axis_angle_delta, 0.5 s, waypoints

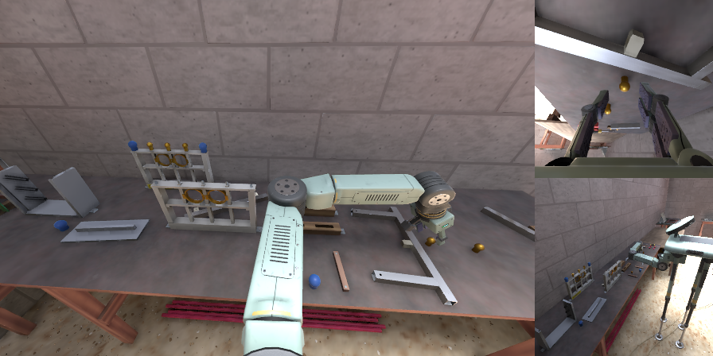R 664 -505 75, 15 -52 -84, 96 27 0, 48. Base. Head 4 35. Camera 244 6 558, 82 6 -57, 7 -100 0

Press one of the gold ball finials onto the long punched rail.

position: 1.0 -2.9 -4.4; rotation: 0.57 0.56 0.60 0.1; gripper: 3.0
base: 0.0 0.0 0.0
